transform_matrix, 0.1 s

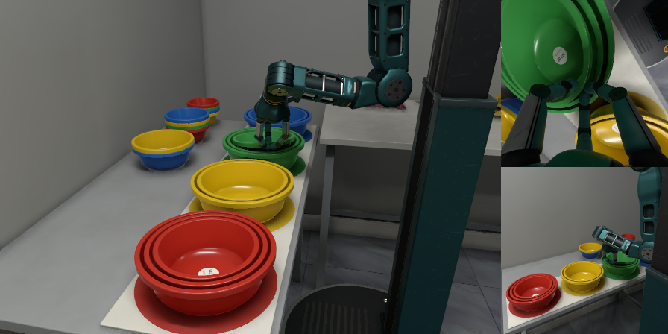R 318 -40 100, 9 -22 -97, -37 90 -24, 8, tips 0 -21 153, 7 4 152, -7 4 152. Base. Camera 119 992 495, 22 -89 -40, -97 -24 -1
matrix: -0.927 -0.365 0.089 0.318 -0.376 0.900 -0.220 -0.040 0.000 -0.237 -0.971 0.100; gripper: 0.008; thumb: 0.000 -0.021 0.153; index: 0.007 0.004 0.152; middle: -0.007 0.004 0.152
base: 0.000 0.000 0.000

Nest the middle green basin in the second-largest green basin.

matrix: -0.926 -0.366 0.090 0.319 -0.377 0.900 -0.220 -0.040 -0.001 -0.238 -0.971 0.100; gripper: 0.011; thumb: 0.000 -0.022 0.152; index: 0.009 0.005 0.151; middle: -0.009 0.005 0.151
